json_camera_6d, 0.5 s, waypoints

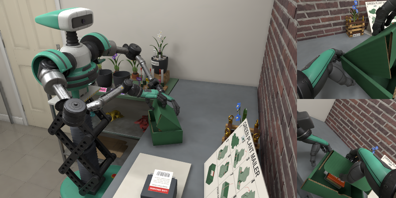R 55 38 1363, 41 79 46, 91 -41 -10, 50, tips 16 13 124, 21 78 125, 4 78 125, -13 78 121, -27 76 109. L 120 89 1488, -2 99 -13, -92 4 38, 83, tips 15 2 124, 21 -96 126, 4 -96 125, -12 -96 122, -27 -94 107. Base. Camera 1650, -4 -89 -45
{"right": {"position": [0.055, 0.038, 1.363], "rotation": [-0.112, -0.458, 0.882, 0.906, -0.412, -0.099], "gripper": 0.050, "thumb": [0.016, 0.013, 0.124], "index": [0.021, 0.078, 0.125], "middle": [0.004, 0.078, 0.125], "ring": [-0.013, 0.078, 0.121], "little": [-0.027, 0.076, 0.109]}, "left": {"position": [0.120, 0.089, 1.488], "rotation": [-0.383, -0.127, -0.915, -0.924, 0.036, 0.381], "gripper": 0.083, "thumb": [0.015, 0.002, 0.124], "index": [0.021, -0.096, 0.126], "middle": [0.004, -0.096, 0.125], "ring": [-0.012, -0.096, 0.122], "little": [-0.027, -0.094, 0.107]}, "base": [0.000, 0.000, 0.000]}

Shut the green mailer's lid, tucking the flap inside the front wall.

{"right": {"position": [0.043, 0.066, 1.376], "rotation": [-0.107, -0.440, 0.891, 0.829, -0.535, -0.164], "gripper": 0.039, "thumb": [0.016, 0.016, 0.124], "index": [0.021, 0.076, 0.125], "middle": [0.004, 0.078, 0.125], "ring": [-0.013, 0.077, 0.122], "little": [-0.027, 0.076, 0.109]}, "left": {"position": [0.121, 0.089, 1.488], "rotation": [-0.383, -0.127, -0.915, -0.924, 0.036, 0.381], "gripper": 0.082, "thumb": [0.015, 0.002, 0.124], "index": [0.021, -0.096, 0.126], "middle": [0.004, -0.095, 0.125], "ring": [-0.012, -0.096, 0.122], "little": [-0.028, -0.097, 0.106]}, "base": [0.000, 0.000, 0.000]}
